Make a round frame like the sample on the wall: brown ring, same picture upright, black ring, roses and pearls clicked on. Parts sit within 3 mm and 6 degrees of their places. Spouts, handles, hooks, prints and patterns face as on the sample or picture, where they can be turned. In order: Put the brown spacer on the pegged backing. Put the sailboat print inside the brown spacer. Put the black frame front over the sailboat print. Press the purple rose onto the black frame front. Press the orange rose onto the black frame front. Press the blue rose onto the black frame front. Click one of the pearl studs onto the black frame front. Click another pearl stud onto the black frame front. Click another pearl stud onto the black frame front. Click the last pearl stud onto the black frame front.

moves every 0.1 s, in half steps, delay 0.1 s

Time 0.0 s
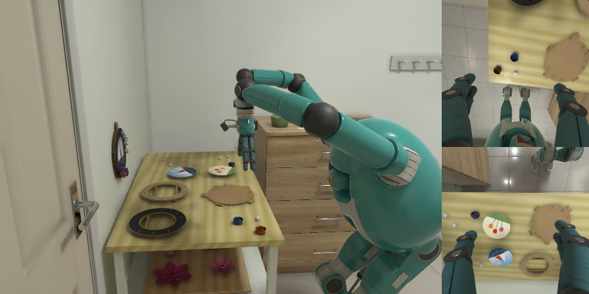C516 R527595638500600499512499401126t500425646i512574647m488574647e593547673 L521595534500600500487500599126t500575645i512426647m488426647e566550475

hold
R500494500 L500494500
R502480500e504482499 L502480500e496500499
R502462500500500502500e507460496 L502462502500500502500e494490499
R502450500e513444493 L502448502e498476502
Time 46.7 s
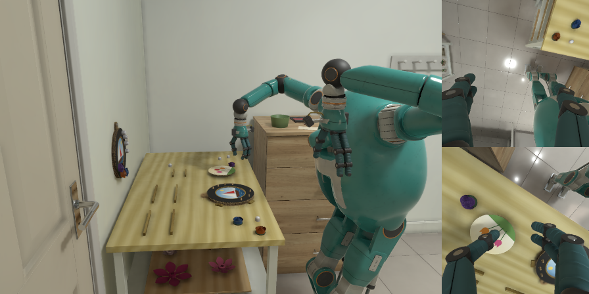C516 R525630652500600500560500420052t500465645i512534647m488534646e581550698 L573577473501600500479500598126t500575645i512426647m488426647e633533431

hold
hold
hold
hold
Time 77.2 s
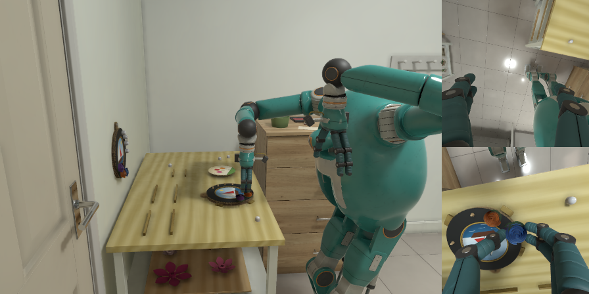C516 R527636571500600499504499400029t500478645i512523646m488524647e536575646 L574577473500600500479500598126t500575645i512426647m488426647e633533431

R519502574502402500500
R517506568501408498500
R514516561501420498500
R511528551500434500500
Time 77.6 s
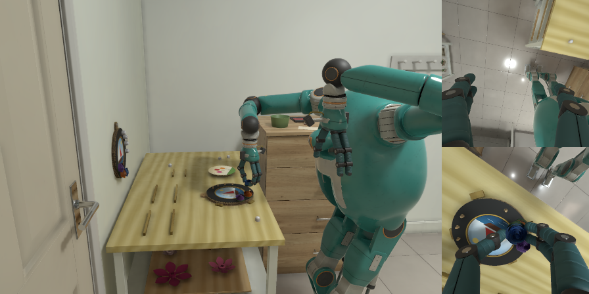C516 R531637586500600500568500427029t500478645i512523646m488524647e541571661 L574577473500600500479500598126t500575645i512426647m488426647e633533431

R508532531500460500500
R503530512502484500500
R500518500500496500500
R500508498
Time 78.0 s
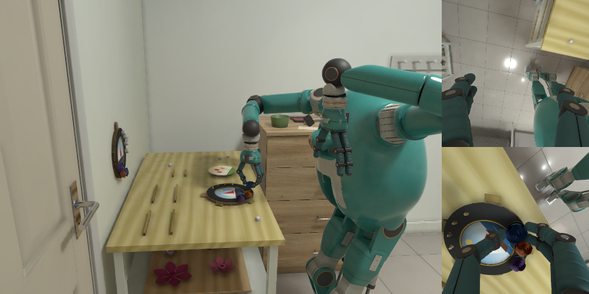C516 R532643594500600500588500452029t500478645i512523646m488524647e544572667 L574577473500600500479500598126t500575645i512426647m488426647e633533431

hold
hold
hold
R498506500
R498514500
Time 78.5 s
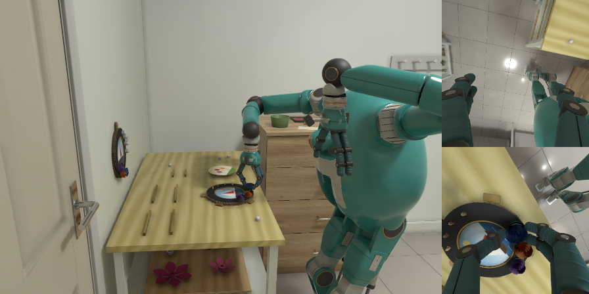C516 R532644594500600500588500452029t500477645i512523646m488524647e545573667 L574577473500600500479500598126t500575645i512426647m488426647e633533431

R500516500
R500512500
hold
R500504500
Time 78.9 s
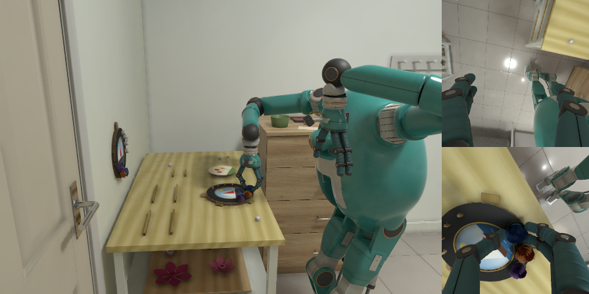C516 R532647593500600500588500452029t500478645i512523646m488524647e545574666 L574577473500600500479500598126t500575645i512426647m488426647e633533431

hold
hold
R498502500t500512496i500490497m500488497
R500506500t500519492i500485495m500483494
